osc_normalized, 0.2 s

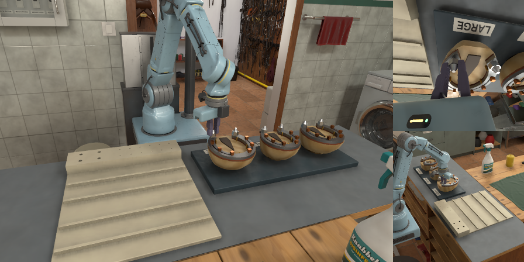R 462 111 124, 0 2 -100, -36 93 2, 17. Base. Camera 1159 -196 486, -85 30 -44, 31 95 3

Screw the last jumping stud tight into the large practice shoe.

[0.015, -0.001, -0.007, -0.015, 0.009, -0.603, 1.00, 0.000, 0.000, 0.000]
